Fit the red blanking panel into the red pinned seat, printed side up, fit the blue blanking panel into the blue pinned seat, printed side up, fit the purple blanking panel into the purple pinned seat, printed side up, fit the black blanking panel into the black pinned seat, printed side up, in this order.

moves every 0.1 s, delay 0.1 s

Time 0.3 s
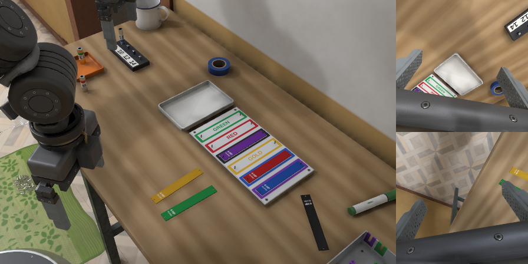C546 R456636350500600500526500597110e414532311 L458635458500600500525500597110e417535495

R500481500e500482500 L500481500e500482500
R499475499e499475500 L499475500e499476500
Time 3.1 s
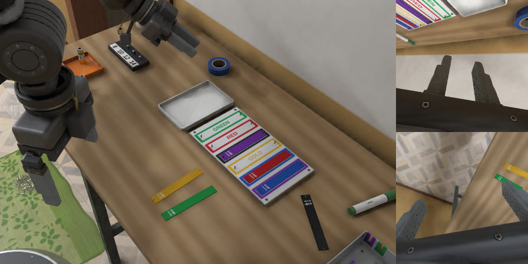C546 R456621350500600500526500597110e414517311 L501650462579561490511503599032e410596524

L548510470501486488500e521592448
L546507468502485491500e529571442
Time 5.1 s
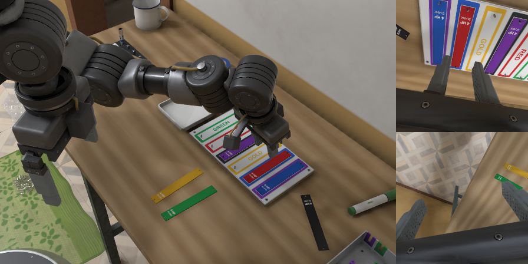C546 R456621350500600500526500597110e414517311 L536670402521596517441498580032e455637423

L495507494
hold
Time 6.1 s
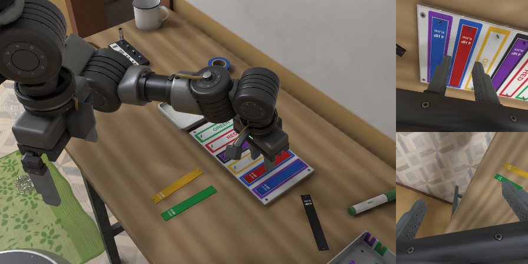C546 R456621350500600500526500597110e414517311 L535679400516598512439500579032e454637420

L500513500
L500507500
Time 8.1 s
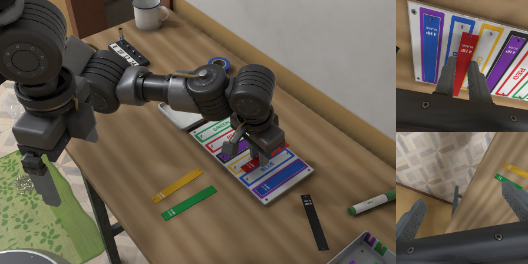C546 R456621350500600500526500597110e414517311 L532677404516598512439500579019e452641422

L468501541
L471504537
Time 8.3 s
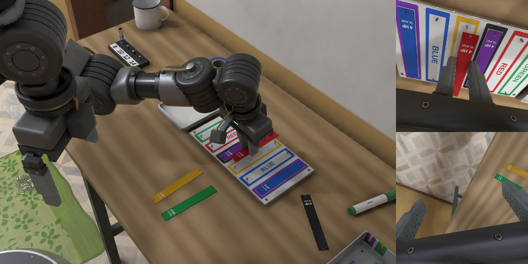C546 R456621350500600500526500597110e414517311 L527677411517598512439501579019e447647428

L477507528
L485508519
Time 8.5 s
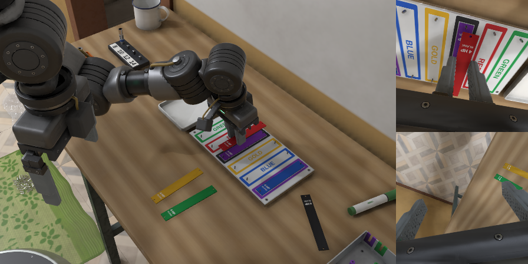C546 R456621350500600500526500597110e414517311 L521677419517598512439501579019e442652433

L493506509
hold
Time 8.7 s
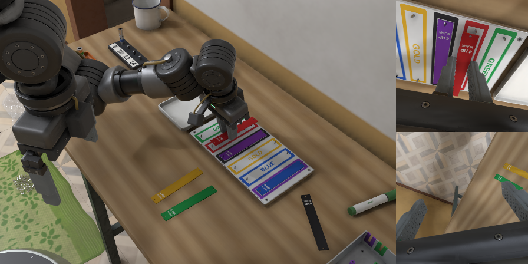C546 R456621350500600500526500597110e414517311 L517679423516598512439500579019e439655435

hold
hold
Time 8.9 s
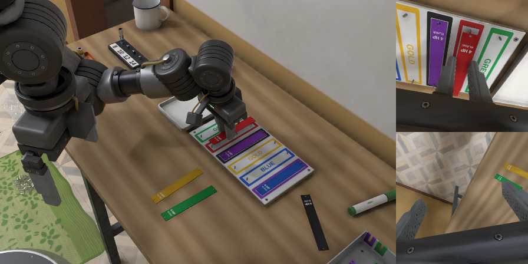C546 R456621350500600500526500597110e414517311 L517680424516598512439500579019e439655436

L500501500
L500504500
L499505500
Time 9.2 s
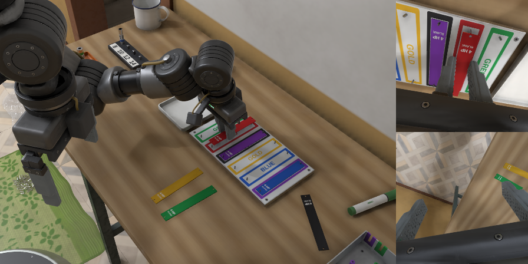C546 R456621350500600500526500597110e414517311 L517680424516598512439500579019e439655436

L499505500
L500505500
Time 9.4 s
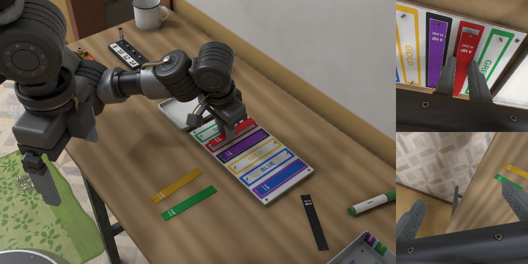C546 R456621350500600500526500597110e414517311 L517681424516598512439500579019e438656436

L500505500
L500505500
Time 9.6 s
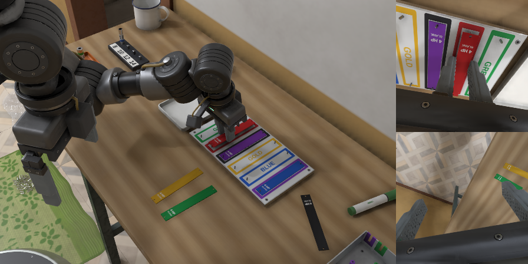C546 R456621350500600500526500597110e414517311 L517682424516598512439500579019e438656436

L500505500
hold
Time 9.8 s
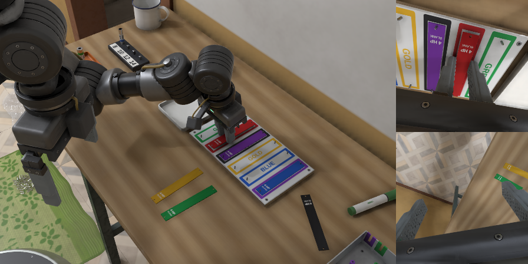C546 R456621350500600500526500597110e414517311 L517683424516598512439500579019e438656436

hold
L500500500
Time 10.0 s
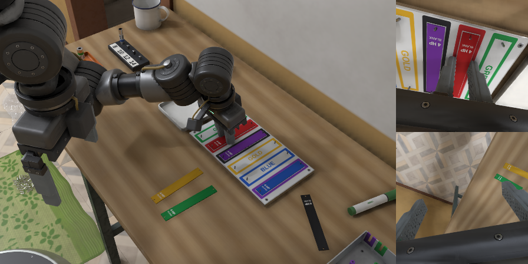C546 R456621350500600500526500597110e414517311 L517684424516598512439500579019e437656436

hold
hold
L500500500500500500513
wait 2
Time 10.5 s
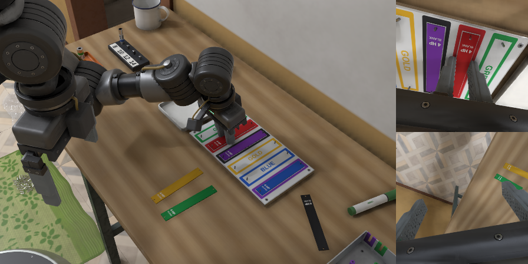C546 R456621350500600500526500597110e414517311 L517684424516598512439500579019e437656436

hold
hold
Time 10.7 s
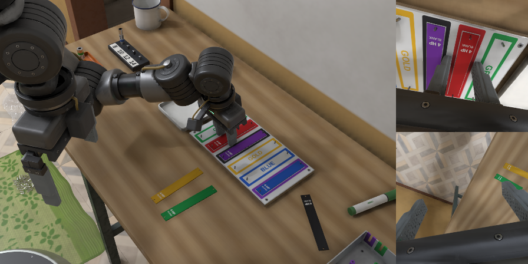C546 R456621350500600500526500597110e414517311 L517684424516598512439500579032e437656436

hold
L500497500
L500492500
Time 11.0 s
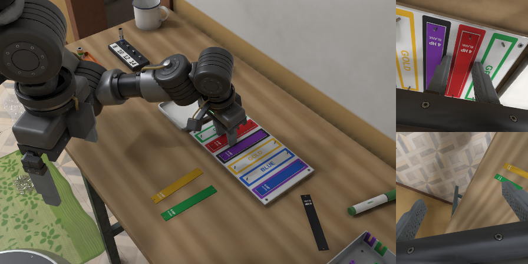C546 R456621350500600500526500597110e414517311 L517684424516598512439500579032e437656436

L502485497
L506480490501500499500
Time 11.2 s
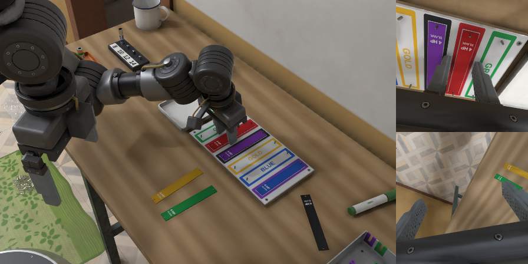C546 R456621350500600500526500597110e414517311 L517682424516598512439500579032e438656436

L513478479502500498500
L520481466503500497500
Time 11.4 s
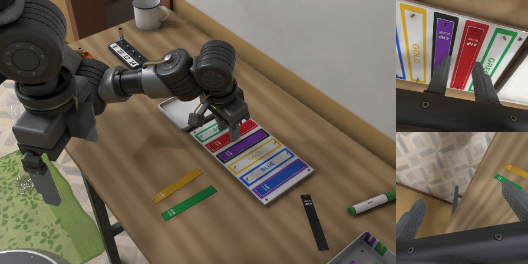C546 R456621350500600500526500597110e414517311 L518677422517598513439500579032e440655435

L526485457503500496500
L529491452503500495500
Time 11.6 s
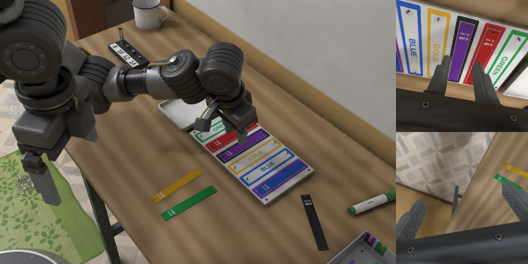C546 R456621350500600500526500597110e414517311 L523674414519597515439499579032e444651432

L529496453503500495500
L527499454503500495500
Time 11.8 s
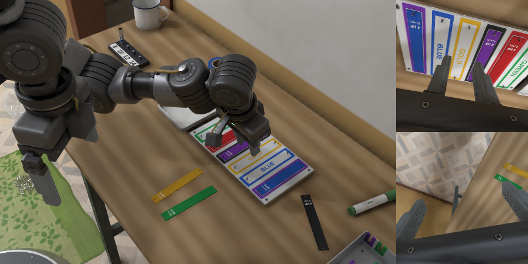C546 R456621350500600500526500597110e414517311 L529672404522596518439499579032e449645427

L523502462503500495500
L517506472
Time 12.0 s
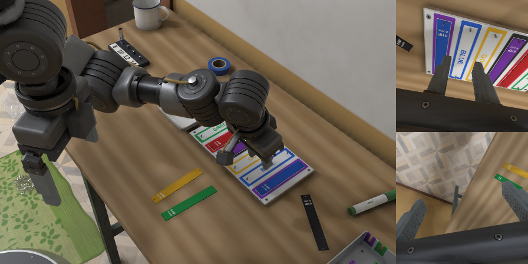C546 R456621350500600500526500597110e414517311 L534672396525595520439499579032e453639421

L510507484
L504504493500500499500
